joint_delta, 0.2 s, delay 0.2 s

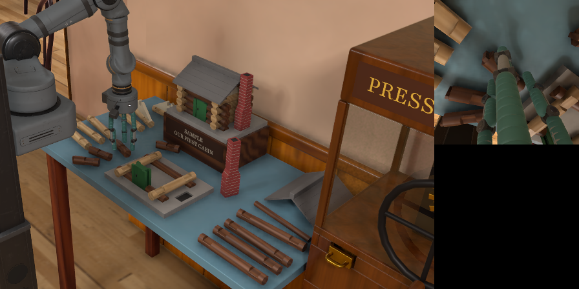R joints -69 78 60 115 -7 5 -81, 435 95 29, 1 -1 -100, 98 -22 1, 54. Torso joints 862. Base. Camera -585 -1221 997, 65 57 -50, 69 -73 7

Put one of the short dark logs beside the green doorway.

R499501500500500500503475 B500500500
